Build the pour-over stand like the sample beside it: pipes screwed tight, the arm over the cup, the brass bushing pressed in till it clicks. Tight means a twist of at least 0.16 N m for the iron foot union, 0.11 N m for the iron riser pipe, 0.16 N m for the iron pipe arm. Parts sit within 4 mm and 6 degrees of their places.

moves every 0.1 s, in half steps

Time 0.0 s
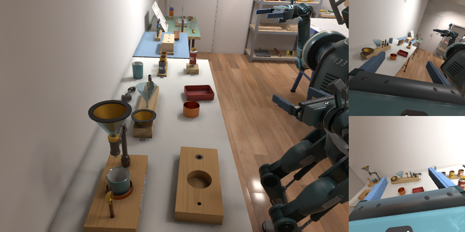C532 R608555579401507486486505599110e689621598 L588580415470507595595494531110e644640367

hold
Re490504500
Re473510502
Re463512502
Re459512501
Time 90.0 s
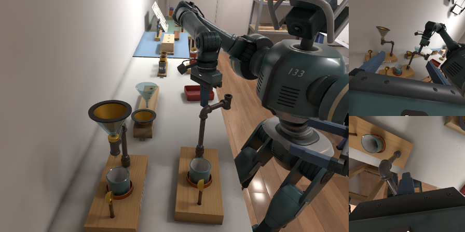C532 R530608445502600497449503586000e514548521 L573580366424507565565494576110e645640354

R500500500511500506500
hold
hold
hold
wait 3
R524498492500496500500
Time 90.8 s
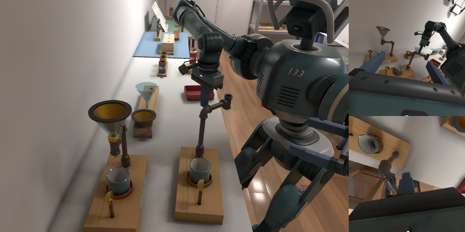C532 R530608445500600500449500586000e514547518 L573580366424507565565494576110e645640354

R546498477500492500500
R557498451500490500500e511476437
R551498427500492500500
R524498407498492500500
R490502399498492500500
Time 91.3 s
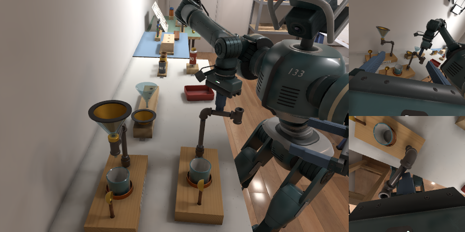C532 R541608430500600500442500582000e517543500 L573580366424507565565494576110e645640354

R448502412500492500500
R415502439500492500500
R397502483498492500500
R398502526498490500500
R418500567498492502500
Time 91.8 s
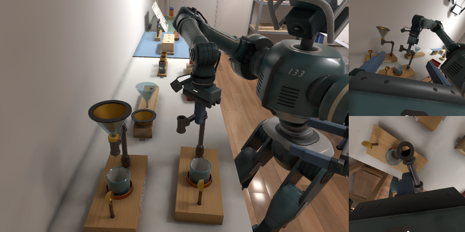C532 R521608420501600500436500577000e514550494 L573580366424507565565494576110e645640354

R450500593500492502500
R499500601500492500500e496496599
R541500596500492500500e505492590
R578500568502492500500e511486559
R598500533502492500500
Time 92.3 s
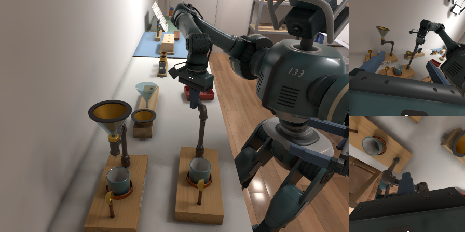C532 R523608443500600500430500572000e513549517 L573580366425507565565494576110e645640354

R600500486502492500500
R590502448500492500500
R557502414500492498500
R517502397500492498500
R472502402500490498500
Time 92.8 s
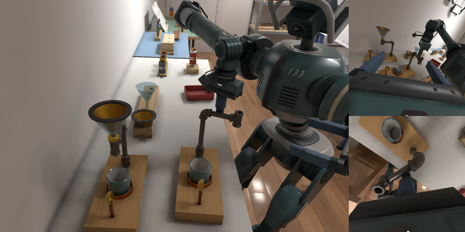C532 R541609428500600500425499566000e516545497 L573580366424507565565494576110e645640354

R435502418498490500500e501518443
R406502456498492500500
R395500497498492500500
R403500545500492500500
R428500579500492502500
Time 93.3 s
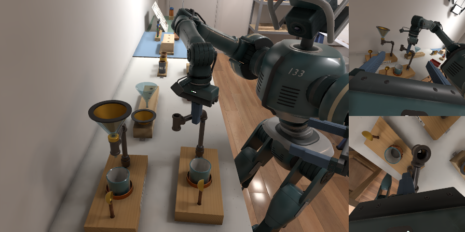C532 R519609421501600501420500560000e513551496 L573580366424507565565494576110e645640354

R474500597500492502500
R515500602500492500500
R557500585500492500500e507490578
R586500557500492500500e513482543
R603500513502492500500
